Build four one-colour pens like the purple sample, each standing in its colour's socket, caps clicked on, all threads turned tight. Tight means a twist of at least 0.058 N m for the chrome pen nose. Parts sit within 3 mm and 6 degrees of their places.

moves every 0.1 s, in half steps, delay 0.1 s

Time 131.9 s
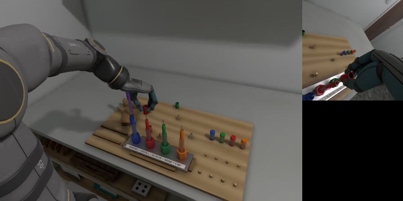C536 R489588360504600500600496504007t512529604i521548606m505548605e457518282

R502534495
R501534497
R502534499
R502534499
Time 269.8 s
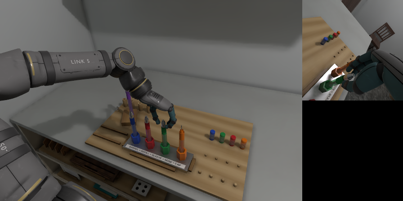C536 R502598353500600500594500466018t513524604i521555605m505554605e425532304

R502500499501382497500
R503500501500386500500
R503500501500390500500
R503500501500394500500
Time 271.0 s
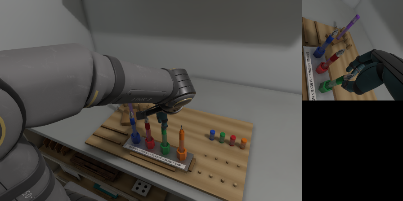C536 R502598353500600499476500597018t513524604i521555605m505554605e461518279

R503500501500382500500
R500500500500382500500
R500500500500382500500
R500500500500384500500
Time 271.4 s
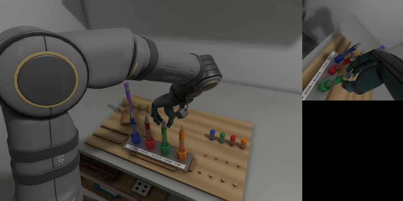C536 R502598354501600500415500553018t513524604i521555605m505554605e469521298

R500500500498384501500
R498500501498384501500
R498500501500384500500
R498500501500390500500
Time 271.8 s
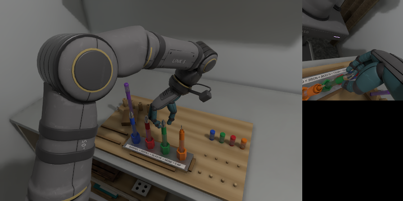C536 R502598354500600500402500479018t513524604i521555605m505554605e474527310

R500500500500426500500
R500500500500466500500
R502498499500492500500
hold
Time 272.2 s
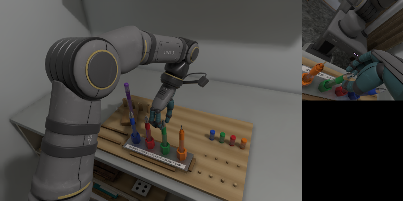C536 R502598354500600500426500433018t513524604i521555605m505554605e473530314

hold
Rt500502500i499497500m500498500
Rt500504500i499495500m500496500
Rm500496500
Rt500504500i500495500m500496500
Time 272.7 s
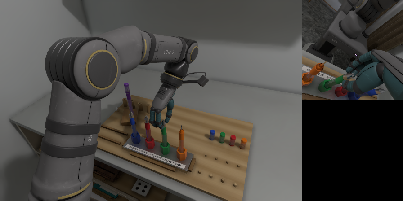C536 R502598354500600500426500433013t513526604i520552605m505552605e473530314

Rt500503500i500495500m500496500
Rt500504500i500494500m500496500
Rt500499500i500500499m500495500
Ri500501499m500497500
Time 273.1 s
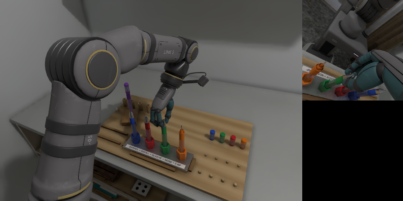C536 R502598354500600500426500433008t513528605i520548606m505548605e473530314

Rt500505498i499496498m500499499
Rt501511497i499494498m500499498
R502500499500508500500t501508498i499494499m500500499
R502500499500546500500t501508498m500498499
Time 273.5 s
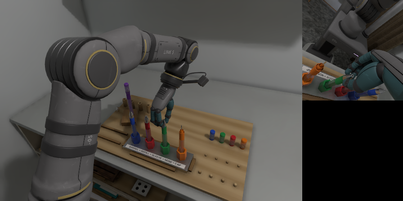C536 R502598354500600500426500433007t512528604i520548605m505547605e473530314

R502500499500588500500m500497499
R502500499500614500500i499494498
R502500499500622500500t502508498
R502500499501624502500t502509498i499494498
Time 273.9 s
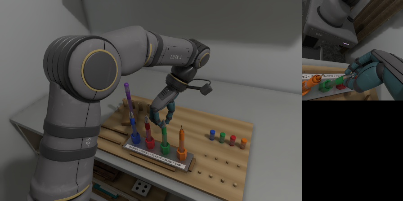C536 R502598354501600500404501473006t512528604i520548606m505547605e474528311

R502500499501626502500t502510497i498494498m500496498
R502500499500626500500t502511497i498493498
R502500499500624500500
R502500499500624500500t503510497
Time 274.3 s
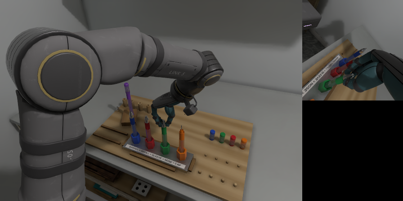C536 R502598354500600500415501552006t512529604i520547606m506547605e470521298

R502500499500624500500
R500500500500624500500
R500502500502622499500
R502500499502616499500
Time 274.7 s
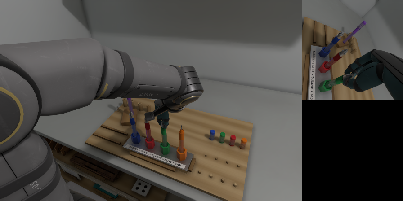C536 R502598353500600499479501598006t513529604i520547606m506547605e461518279

R500500500501606497500
R501500502499602498500
R499500503500600500500
R502500504501602502500
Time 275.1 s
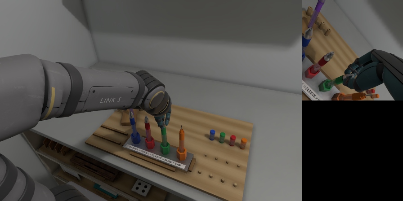C536 R502598353500600499548501588006t513529604i520547606m506547605e449519272

R499500503500610500500
R501502502500618500500e434522582
R501502502502624499500
R501502502502626499500
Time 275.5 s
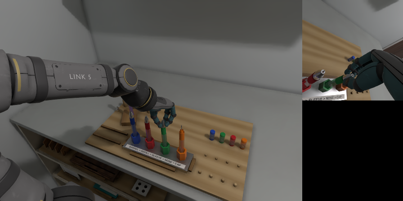C536 R502598353500600499597500526006t513529604i520547606m506547605e433523287

R501500502500626500500e487532612
R499500503500626500500
R499502503501624502500
R501504502501616502500
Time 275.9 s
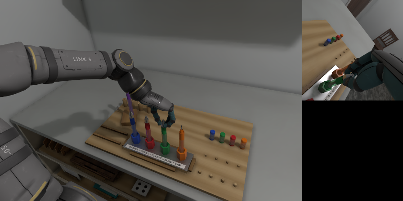C536 R502598353500600500590500456006t513529604i520547606m506547605e431528303

R503504501499578503500i498492497m499497499
R502502499498538501500
hold
hold
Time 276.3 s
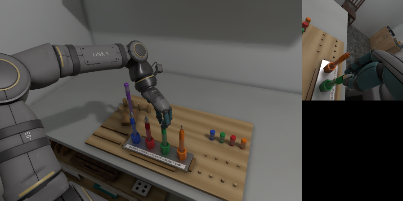C536 R502598354500600500553500415005t513529604i520547606m505547605e433536319

R502500499501498502500
hold
Rt502508498i499494498m500498500
Rt501503499i500498499m500499499
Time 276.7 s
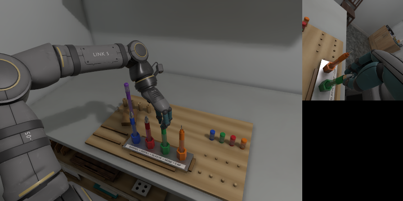C536 R502598354500600500553500415005t513529604i520547606m505547605e433536318

Rt500499500i500501500m500501500
Rt500499500i499502500m500502500
Rt500498500i500502500m500502500
Rt500498500i500502500m500503500
Rt500495500i500506500m500505500
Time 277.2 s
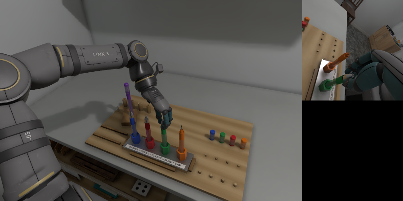C536 R502598354500600500553500415009t512527605i520549606m505548605e433536318

Rt500496500m500505500
Rt500499500m500504500
hold
R503500501500492500500i500500499
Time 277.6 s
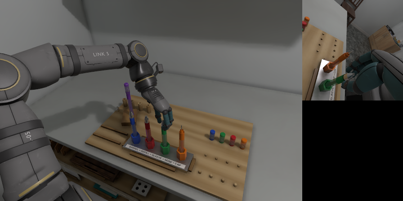C536 R502598354500600500553500415018t512523605i520555606m505553605e433536318

R502500499500456500500
R502498499500414500500e487452417
R501498497500384500500
R502500499500376500500
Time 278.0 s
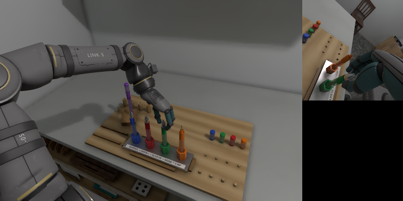C536 R502598354500600500579500439018t512524605i520554605m505554605e431529306

R502502499500376500500
R502502499500376500500
R500502500500374500500
R501500502502376499500
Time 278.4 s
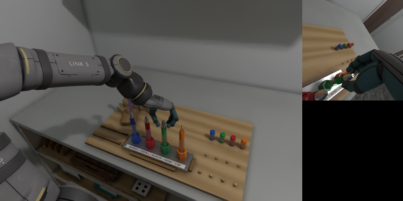C536 R502598353499600500600501506018t512524605i520555605m505554605e434523289

R503498501502384499500
R504498500502394499500
R505500502499400498500
R505500502499400498500
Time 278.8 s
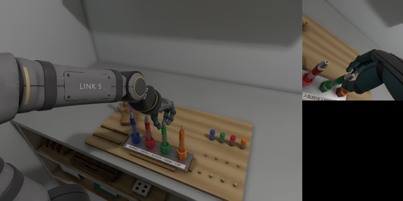C536 R502598353499600500562500578018t512524605i520555605m505554605e449519272

R504502500499398498500
R504500500500390500500
R503500501500382500500
R504498503503376501500
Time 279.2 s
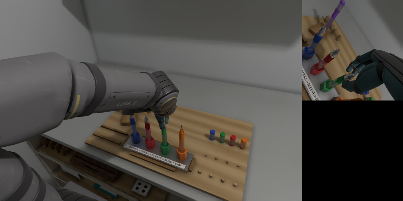C536 R502599353500600499508501600018t512524605i520555605m505554605e459519272

R504498503503374501500
R504498503502374499500
R503500501500374500500
R500500500500374500500
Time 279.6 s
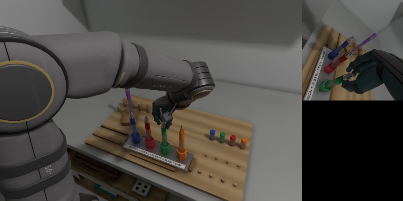C536 R502598354501600500426501568018t512524605i520555605m505554605e467521298

R500500500499376503500
R498500501499376503500
R498502501498376501500
R500500500500376500500
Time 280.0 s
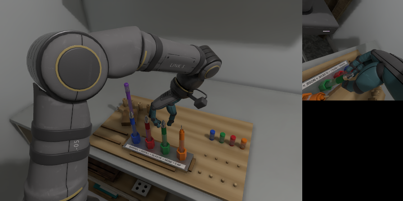C536 R502598354500600500400500503018t512524605i520555605m505554605e471526310

R500500500500382500500e505516524
R500498500500420500500
R500498500500464500500
hold
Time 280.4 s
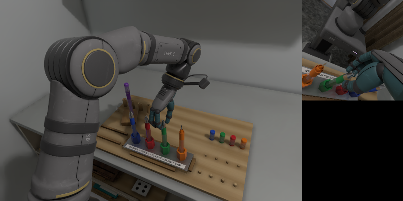C536 R502598354500600500423500436018t512524605i520555605m505554605e472530315

hold
Rt500503500i500498500m500498500
Rt500505500i500496500m500496500
Rt500505500
Rt500505500i500496500m500496500
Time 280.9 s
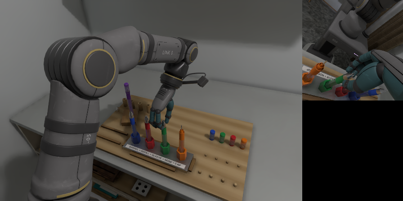C536 R502598354500600500426500433014t512526605i520553605m505553605e472530315

Rt500505500i500496500m500496500
Rt500501500i500497500m500496500
Ri499501500m500495500
Rt501505498i499498499m500499499
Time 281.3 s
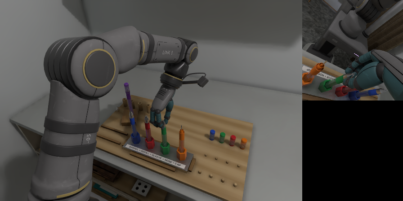C536 R502598354500600500426500433007t512529605i521550606m505548605e472530315

Rt501512496i499495498m500498498
Rt502515495i499493498m500497498
R502500499500506500500t501513496m500496498
R502500499500544500500
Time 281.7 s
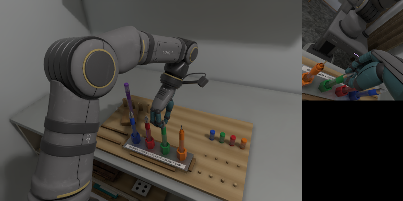C536 R502598354500600500426500433005t512531604i521550605m505548605e472530315

R502500499500586500500i498492498m500495498
R502500499500612500500
R502500499501620502500t503513495i498492497
R502500499501622502500t503514495m500494497
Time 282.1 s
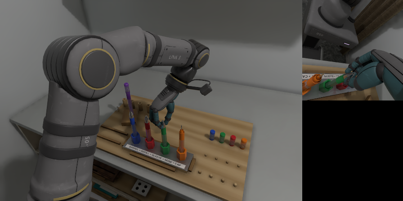C536 R502598354501600500404501472005t511531604i520550606m505548605e473528312

R504500498501622502500t503516495i498491497
R502500499500620500500t503516494i498491497m500493497
R502500499500620500500
R499500498500620500500
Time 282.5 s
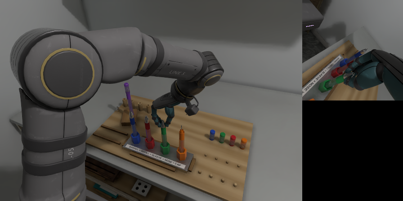C536 R502598354500600500413500549004t512532604i520550606m506548605e470522299

R499500498500622500500
R499500498500622500500
R500500500500620500500
R500500500500612500500
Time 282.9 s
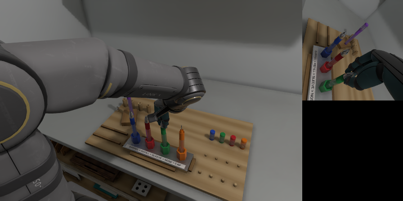C536 R502599353500600499474501597004t512532604i520550606m506548605e462518280

R501500502500604500500
R502500504500598500500
R500500504500596500500
R499500503500598500500
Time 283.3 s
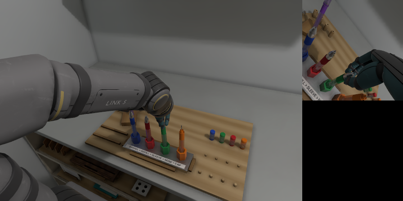C536 R502599353499600500542501591004t512532604i520550606m506548605e452519271

R499500503500604500500
R501500502500612500500e430518571
R502502504500618500500
R501502502500620500500t504515494m499492496
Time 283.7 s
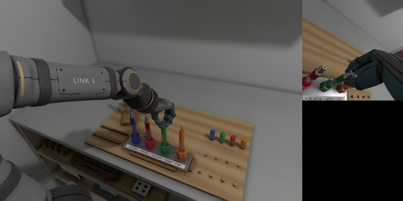C536 R502598353499600500589501545004t512532604i520550606m506548605e438521280

R500500504500622500500e492516596
R499500503502620499500
R499502503500608500500
R501504502500594500500
